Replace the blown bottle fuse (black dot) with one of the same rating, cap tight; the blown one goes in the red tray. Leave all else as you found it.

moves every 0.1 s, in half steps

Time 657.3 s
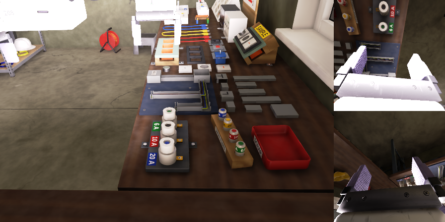C532 R387565404511599494539501592094e304542414 L488558418498596471401502514094e524509505

hold
B500504503
B500513511
B500526521
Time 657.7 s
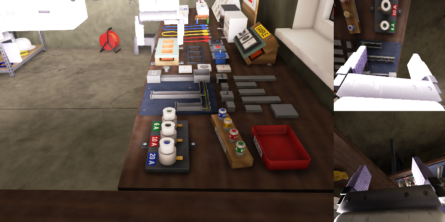C532 R391565404511599494537501593094e307542413 L492558420498596471401502512094e527509506

B500540532
B501551540
B503559547
B506564551
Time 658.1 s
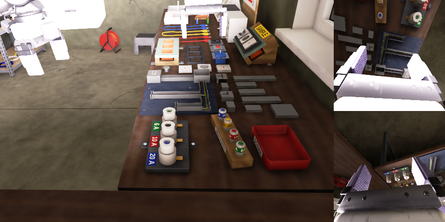C532 R426565405512599496526501597094e337542406 L525558433502596471400502500094e546509522

B508566553
B510564552
B511559549
B512552543
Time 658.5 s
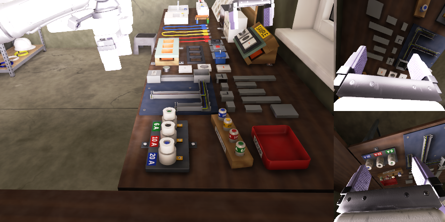C532 R464565409512599497513501599094e381542397 L558558449506596472401502487094e569509543

B512541535
B509529525
B505517515
hold
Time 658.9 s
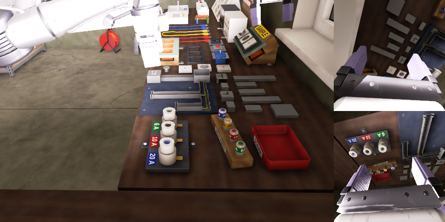C532 R486565411512599498505501600094e404542393 L577558459508596472402502480094e580509554

hold
hold
hold
hold
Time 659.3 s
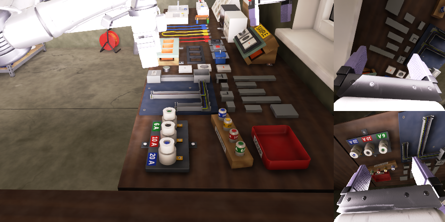C532 R485565411512599498505501600094e404542393 L576558459508596472402502480094e580509553

hold
hold
hold
hold
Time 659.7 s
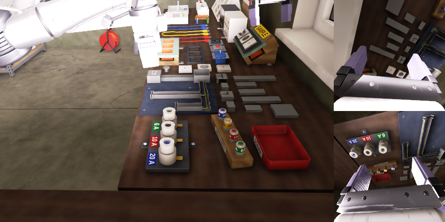C532 R485565411512599498505501600094e404542393 L576558459508596472402502480094e580509554

R503506494503522501460e495482496 L490508482500498500460
R505512484505546502460e495480496 L476518461500494500460
R507518471508572502460e502492499 L462528439498492501460
R509522466511588503500e506512503 L457530425498490501500
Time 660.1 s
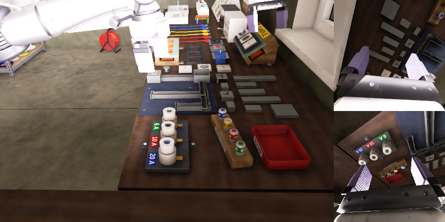C532 R487568407510599498541497591087e404540392 L571562451509596472403502475081e584517545

R512526464511600503461e510520506 L452534421498488501460
R512524464509604504500 L451534419497488499461
R511526462509604504500 L451536419497488499500
R511526462506604503500 L451536419498488501500
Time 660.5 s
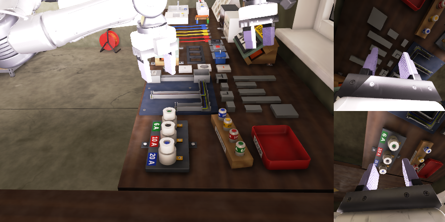C532 R489572401507600499588494548056e406543394 L562568436511595472405501468049e588537524

R512526464506604503500 L451536419498488501500
R512526464505604504500e511500503 L451536419497490499500
R511526462505606504500e513494502 L455534422497490499500
R511524462504606503500 L458530427498490501500
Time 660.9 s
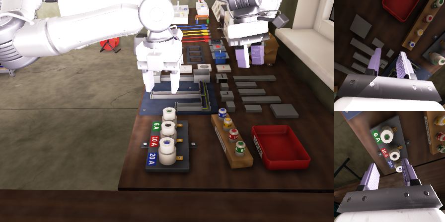C532 R491578393503600499597496475053e409545395 L552576420513595471408501461037e584552502

R511528466504604503500 L467524443498492501500
R511534469502602504500 L477518462497494499500
R508542477502598504500 L489508483
R506548485501590502500
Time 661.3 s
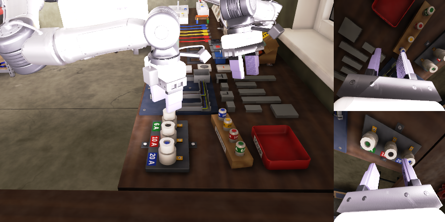C532 R493586386501600500548500412053e412549397 L547579411514595471410500456037e580557492

R502544492501570502500 L500500500
R500534496498546501500
R499518498498524501500
hold
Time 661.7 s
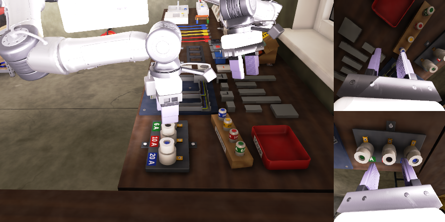C532 R493592385500600500521500402053e413553398 L547579411514595471410500456037e580557492

hold
hold
R501516502
R503532501
R501544502
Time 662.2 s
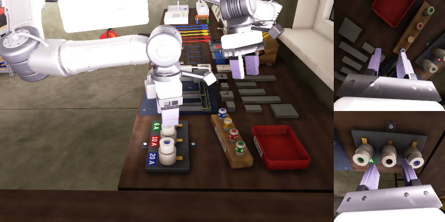C532 R494595385500600500520500402053e413555399 L547579411514595471410500456037e580557492

R501542502
R501540502
R503532501500500500460
R501520502500500500460
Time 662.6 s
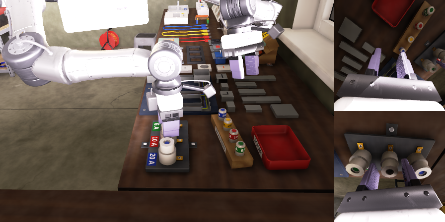C532 R494603386500600500520500402053e414559401 L547579411514595471410500456037e580557492

R500508500500500500460
R499500498500500500460
R499498498500500500462
hold
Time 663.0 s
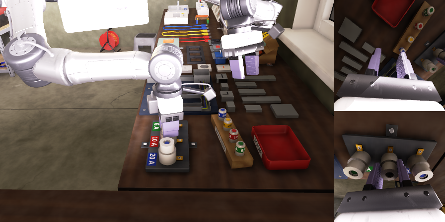C532 R494604386500600500521500402033e414559401 L547579411514595471410500456037e580557492

hold
hold
R500498500500456500500
R500498500500414500500
R500498500500392500500
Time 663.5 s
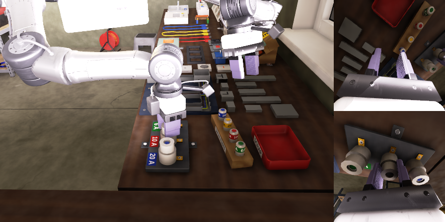C532 R494604386500600500539500408033e414558400 L547579411514595471410500456037e580557492

R500498500500390500500
R500498500500390500500
R500498500500390500500
R502498499500390500500
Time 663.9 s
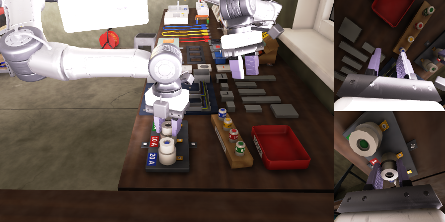C532 R494604386500600500596500470033e413554399 L546579411514595471410500456037e580557492

R502498499500390500500
R502498499500390500500
R502498499500390500500
R502498499500390500500
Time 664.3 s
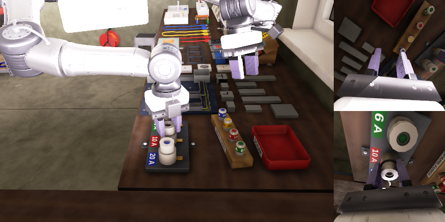C532 R494604386500600500588500547033e413551398 L546580411514595471410500456037e580557492

R504498498500390500500
R504498500500390500500
R504498500500390500500
R504498500500392500500
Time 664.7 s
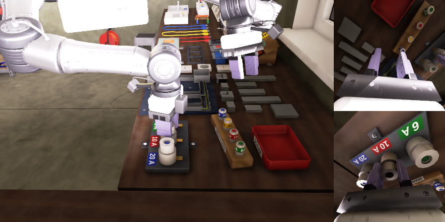C532 R493604386500600500539500592033e413548397 L546580411514595471410500456037e580557492

R504498500500392500500
R505498502500390500500
R505498502500390500500
R505498502500390500500
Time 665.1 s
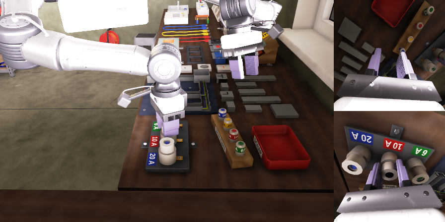C532 R493604385500600500454500589033e413545396 L546579411514595471410500456037e580557492

R504498503500390500500
R505498504500390500500
R505498504500390500500
R505498504500390500500
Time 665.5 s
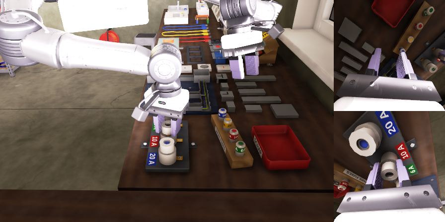C532 R494603385500600500408500540033e414544396 L547579410514595471410500456037e580557492

R503498505500390500500
R503498505500390500500
R502498504500390500500
R502498504500390500500
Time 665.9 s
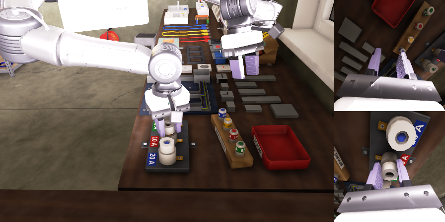C532 R494603385500600500411500455033e414542396 L547579410514595471410500456037e580557492

R502498504500390500500
R500498504500390500500
R500498504500396500500
R499498503500434500500
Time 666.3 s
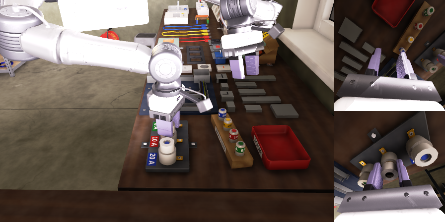C532 R494603385500600500467500406033e414541396 L547579411514595471410500456037e580557492

R499498503500474500500
hold
hold
R499498503500500500510
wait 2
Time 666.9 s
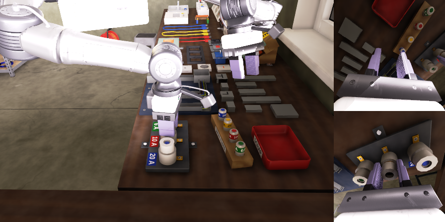C532 R494603385500600500478500402033e414541396 L547579411514595471410500456037e580557492

hold
hold
hold
R500500500500508500500
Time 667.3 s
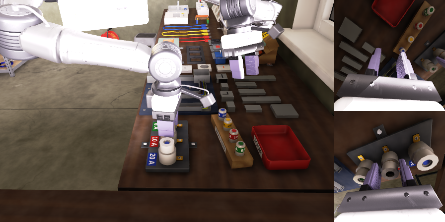C532 R494603386500600500478500402043e414540396 L547579411514595471410500456037e580557492

R502500499500544500500
R500500500500582500500
R500500500500602500500
R500500500500608500500
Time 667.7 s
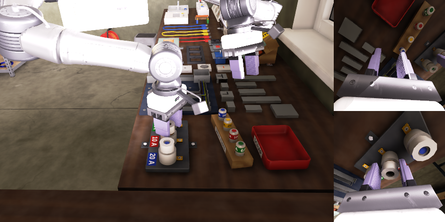C532 R494603386500600500443500418043e414541396 L547579411514595471410500456037e580557492

R500500500500608500500
R500500500500608500500
R500500500500608500500
R500500500500608500500e496512502
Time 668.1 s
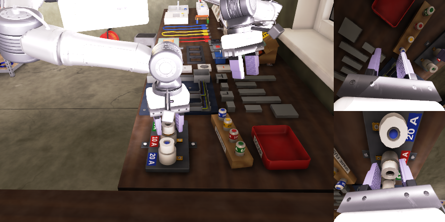C532 R494603386500600500400500490043e414542396 L547579411514595471410500456037e580557492

R500500500500608500500
R500500500500608500500
R500500500500608500500
R500500500500608500500
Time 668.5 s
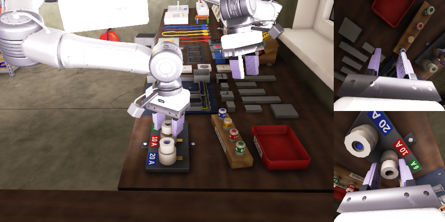C532 R494603386500600500422500562043e414544396 L547579411514595471410500456037e580557492

R500500500500608500500
R500500500500608500500
R500500500500608500500
R500500500500608500500
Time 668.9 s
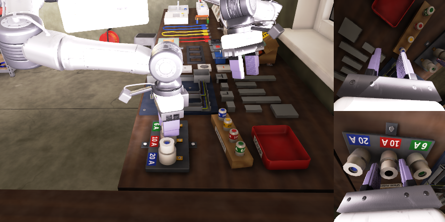C532 R494603386500600500487500599043e414546397 L547579411514595471410500456037e580557492

R500502500500608500500
R500502500500608500500
R500500500500608500500
R500498500500608500500
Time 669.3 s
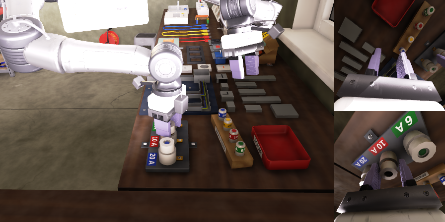C532 R494603386500600500560500580043e413548397 L547579411514595471410500456037e580557492

R500500500500608500500e497516504
R500500500500608500500
R498500501500608500500
R500500500500608500500
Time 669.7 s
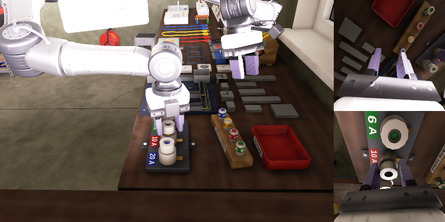C532 R494603386501600500597499525043e413551398 L547579411514595471410500456037e580557492

R500502500501608502500
R500500500501606502500
R500500500500588500500
R500500500500568500500
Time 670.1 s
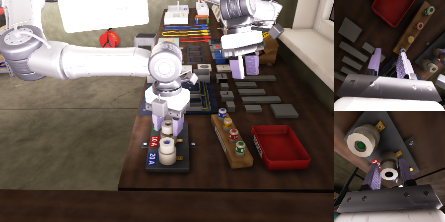C532 R494603386500600500585500447043e413554399 L547579411514595471410500456037e580557492

R500500500500544500500
R500500500498524501500
hold
hold
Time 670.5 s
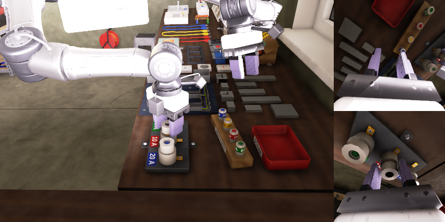C532 R494603386500600500571500430043e413555399 L547579411514595471410500456037e580557492

hold
R500500500500500500460
R500500500500500500460
R500500500500500500460
hold
R500500500502500499461
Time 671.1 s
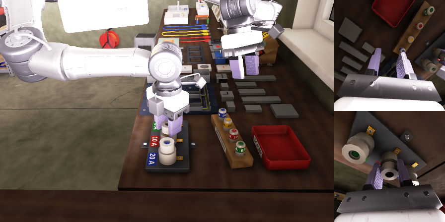C532 R494603386500600500571500430034e413555399 L547579411514595471410500456037e580557492

hold
R500500500500476500500
R500498500500432500500
R500498500500400500500
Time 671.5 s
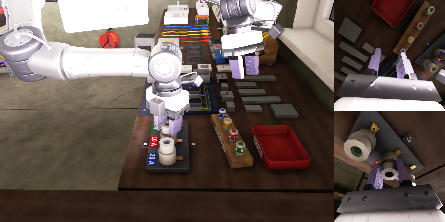C532 R494603386500600500584500446033e413554399 L547579411514595471410500456037e580557492

R500498500500388500500
R502498499500386500500
R502498499500386500500
R502498499500386500500
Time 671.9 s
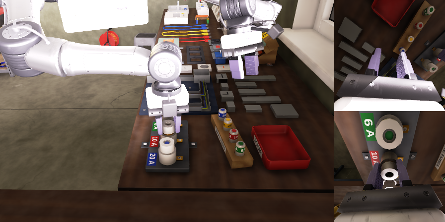C532 R494603386500600500597500523033e413550398 L546580411514595471410500456037e580557492

R502498499500386500500
R502498499500388500500
R504498500500386500500
R504498500500386500500
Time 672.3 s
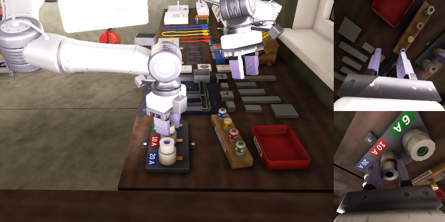C532 R493603386500600500550500586033e413548397 L546579411514595471410500456037e580557492

R504498500502386499500
R504498500502386499500
R505498502500386500500
R505498502502386499500
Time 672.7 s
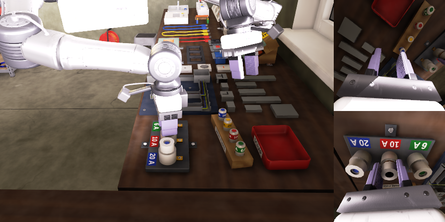C532 R493603385500600500482500598033e414545396 L546580411514595471410500456037e580557492

R504498503502386499500
R504498503502386499500
R504498503500386500500
R504498503500386500500
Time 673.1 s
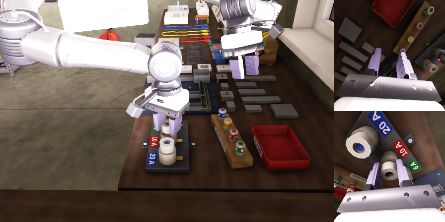C532 R494603385500600500416500554033e414543396 L547579411514595471410500456037e580557492

R504498503500388500500
R502498504500386500500
R502498504500386500500
R502498504500386500500
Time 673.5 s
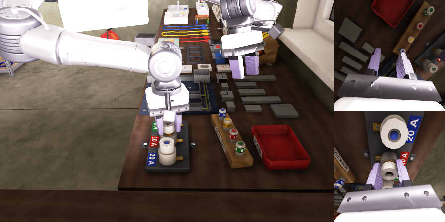C532 R494602385500600499405500467033e414542396 L547579410514595471410500456037e580557492

R502498504500386500500
R502498504501386502500
R502498504501386502500
R501498502500410500500
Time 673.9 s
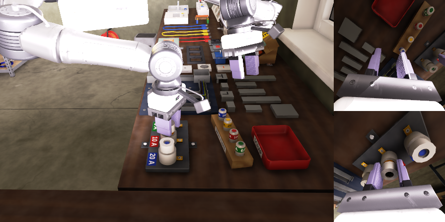C532 R494602385500600500458500409033e414540396 L547579411514595471410500456037e580557492

R501498502500452500500
hold
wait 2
R501498502500500500510
hold
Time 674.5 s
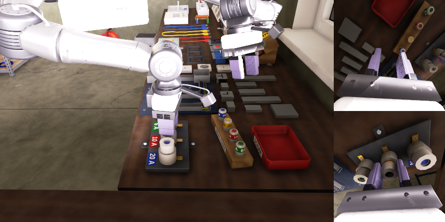C532 R494602385500600500478500402033e414540396 L547579411514595471410500456037e580557492

hold
hold
hold
hold
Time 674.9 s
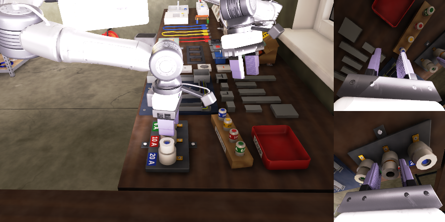C532 R494602386500600500478500402043e415540396 L547579411514595471410500456037e580557492

R497502499500524500500
R500502500500568500500
R500500500500602500500
R500500500500614500500
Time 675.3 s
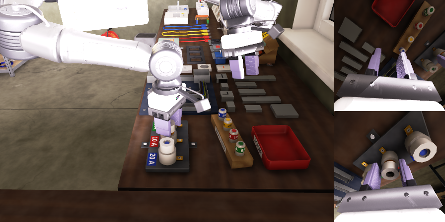C532 R494602386500600500441500419043e414540396 L547579411514595471410500456037e580557492

R500500500500616500500
R500500500500616500500
R500500500500616500500
R500500500500614500500e496516502
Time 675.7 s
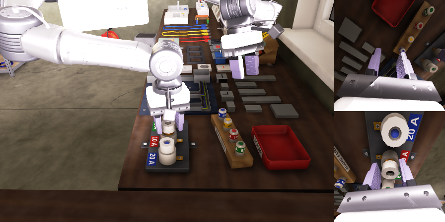C532 R494602386500600500402500478043e414542396 L547579411514595471410500456037e580557492

R500500500500616500500
R500500500500616500500
R500500500500616500500
R500502500500616500500
